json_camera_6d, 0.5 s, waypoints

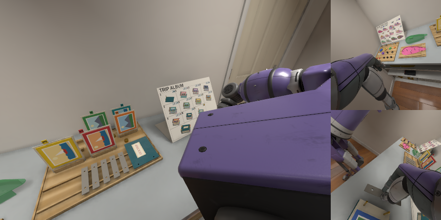R 211 139 496, 5 90 42, -85 26 -46, 0, tips 14 37 124, 17 55 126, 6 44 63, -10 42 56. L -330 267 -257, 0 87 50, 91 21 -36, 96, tips 15 12 123, 21 -106 124, 4 -106 125, -13 -107 122. Base. Head -65 30. Camera 463, 0 -87 -50
{"right": {"position": [0.211, 0.139, 0.496], "rotation": [0.527, 0.338, -0.780, -0.848, 0.261, -0.461], "gripper": 0.000, "thumb": [0.014, 0.037, 0.124], "index": [0.017, 0.055, 0.126], "middle": [0.006, 0.044, 0.063], "ring": [-0.010, 0.042, 0.056]}, "left": {"position": [-0.330, 0.267, -0.257], "rotation": [0.419, -0.451, 0.788, 0.908, 0.211, -0.362], "gripper": 0.096, "thumb": [0.015, 0.012, 0.123], "index": [0.021, -0.106, 0.124], "middle": [0.004, -0.106, 0.125], "ring": [-0.013, -0.107, 0.122]}, "base": [0.000, 0.000, 0.000], "head": [-1.138, 0.525]}

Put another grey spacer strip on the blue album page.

{"right": {"position": [0.228, 0.131, 0.509], "rotation": [0.490, 0.307, -0.816, -0.869, 0.244, -0.430], "gripper": 0.000, "thumb": [0.016, 0.045, 0.122], "index": [0.018, 0.047, 0.123], "middle": [0.006, 0.044, 0.063], "ring": [-0.010, 0.042, 0.056]}, "left": {"position": [-0.330, 0.266, -0.257], "rotation": [0.419, -0.451, 0.788, 0.908, 0.212, -0.362], "gripper": 0.096, "thumb": [0.015, 0.012, 0.123], "index": [0.021, -0.106, 0.124], "middle": [0.004, -0.106, 0.125], "ring": [-0.013, -0.107, 0.122]}, "base": [0.000, 0.000, 0.000], "head": [-1.138, 0.525]}
